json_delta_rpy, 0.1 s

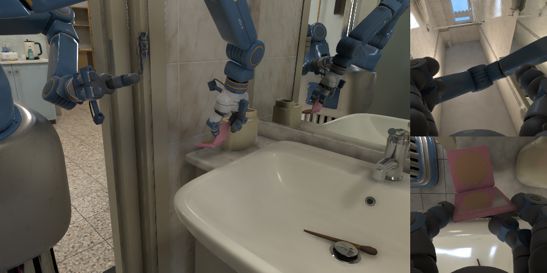R 584 -183 957, 7 30 -95, 100 -3 6, 46, tips 0 -36 115, 15 43 118, -15 22 113. L 290 -117 1098, 18 -95 24, 98 19 0, 81, tips 0 52 116, 15 -51 117, -15 -51 117. Camera -6 -704 1196, 66 67 -33, 72 -69 2

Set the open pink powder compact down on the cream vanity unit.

{"right": {"position": {"x": 7.6, "y": 3.4, "z": -6.0}, "rotation": {"roll": -0.1, "pitch": -1.0, "yaw": 1.1}, "grip": 0.27}}
